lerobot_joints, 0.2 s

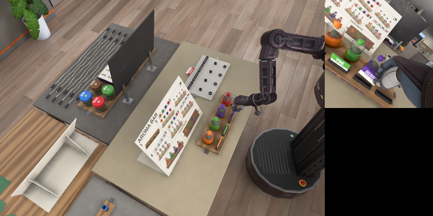R joints 109 1 -131 109 58 -75 145, 490 23 84, 15 2 -99, 90 -41 13, 0, tips 12 33 104, 20 45 105, 4 45 105, -9 35 47, -18 35 43. Torso joints 669. Base. Camera 733 744 1201, 12 -54 -83, -99 -9 -8
{"j1.pos": 109.2, "j2.pos": 0.9, "j3.pos": -131.1, "j4.pos": 109.4, "j5.pos": 57.9, "j6.pos": -75.1, "j7.pos": 145.0, "grip.pos": 0, "thumb_x.pos": 12.1, "thumb_y.pos": 32.6, "thumb_z.pos": 104.3, "index_x.pos": 19.7, "index_y.pos": 45.2, "index_z.pos": 105.1, "middle_x.pos": 4.2, "middle_y.pos": 44.9, "middle_z.pos": 105.1, "ring_x.pos": -8.5, "ring_y.pos": 35.1, "ring_z.pos": 47.1, "little_x.pos": -18.3, "little_y.pos": 35.2, "little_z.pos": 42.8, "t1.pos": 668.9, "forward.pos": 0.0, "left.pos": 0.0, "turn_left.pos": 0.0}

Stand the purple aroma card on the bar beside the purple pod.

{"j1.pos": 105.8, "j2.pos": 1.2, "j3.pos": -132.1, "j4.pos": 107.3, "j5.pos": 54.8, "j6.pos": -74.9, "j7.pos": 145.2, "grip.pos": 0, "thumb_x.pos": 13.4, "thumb_y.pos": 49.6, "thumb_z.pos": 97.3, "index_x.pos": 17.9, "index_y.pos": 36.6, "index_z.pos": 101.4, "middle_x.pos": 4.2, "middle_y.pos": 36.3, "middle_z.pos": 100.4, "ring_x.pos": -8.6, "ring_y.pos": 35.2, "ring_z.pos": 46.8, "little_x.pos": -18.0, "little_y.pos": 35.3, "little_z.pos": 42.8, "t1.pos": 669.0, "forward.pos": -0.1, "left.pos": 0.3, "turn_left.pos": 0.0}
